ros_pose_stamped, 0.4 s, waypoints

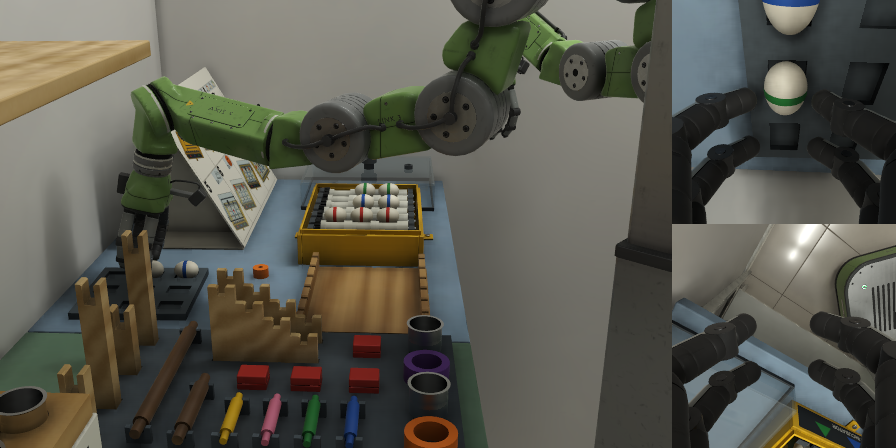R 450 -331 988, 0 0 -100, -97 24 0, 34, tips 18 -25 147, 18 25 147, -18 25 147, -18 -25 146. L 606 418 883, 16 15 -97, -68 73 0, 35, tips 19 25 146, 18 -26 147, -18 -25 146, -18 25 146. Base. Camera -457 1001 1363, 67 -65 -34, -70 -71 -2
right_pose: {position: {x: 0.4500, y: -0.3314, z: 0.9881}, orientation: {x: 0.617, y: -0.787, z: 0.000, w: 0.002}}
right_gripper: {position: 0.0341}
right_thumb: {thumb_x: 0.0184, thumb_y: -0.0252, thumb_z: 0.1470}
right_index: {index_x: 0.0184, index_y: 0.0250, index_z: 0.1469}
right_middle: {middle_x: -0.0184, middle_y: 0.0248, middle_z: 0.1465}
right_ring: {ring_x: -0.0184, ring_y: -0.0250, ring_z: 0.1464}
left_pose: {position: {x: 0.6055, y: 0.4176, z: 0.8830}, orientation: {x: -0.365, y: 0.924, z: 0.041, w: 0.105}}
left_gripper: {position: 0.0349}
left_thumb: {thumb_x: 0.0185, thumb_y: 0.0252, thumb_z: 0.1465}
left_index: {index_x: 0.0184, index_y: -0.0258, index_z: 0.1466}
left_middle: {middle_x: -0.0184, middle_y: -0.0247, middle_z: 0.1462}
left_ring: {ring_x: -0.0184, ring_y: 0.0251, ring_z: 0.1464}
base: {forward: 0.0000, left: 0.0000, turn_left: 0.000}

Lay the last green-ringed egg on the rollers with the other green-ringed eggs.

right_pose: {position: {x: 0.4499, y: -0.3313, z: 0.9882}, orientation: {x: 0.617, y: -0.787, z: 0.000, w: 0.002}}
right_gripper: {position: 0.0342}
right_thumb: {thumb_x: 0.0184, thumb_y: -0.0253, thumb_z: 0.1470}
right_index: {index_x: 0.0184, index_y: 0.0251, index_z: 0.1469}
right_middle: {middle_x: -0.0184, middle_y: 0.0254, middle_z: 0.1465}
right_ring: {ring_x: -0.0184, ring_y: -0.0251, ring_z: 0.1464}
left_pose: {position: {x: 0.6052, y: 0.4172, z: 0.8720}, orientation: {x: -0.365, y: 0.924, z: 0.041, w: 0.105}}
left_gripper: {position: 0.0347}
left_index: {index_x: 0.0184, index_y: -0.0255, index_z: 0.1462}
left_middle: {middle_x: -0.0184, middle_y: -0.0251, middle_z: 0.1463}
left_ring: {ring_x: -0.0184, ring_y: 0.0251, ring_z: 0.1470}
base: {forward: 0.0000, left: 0.0001, turn_left: 0.000}
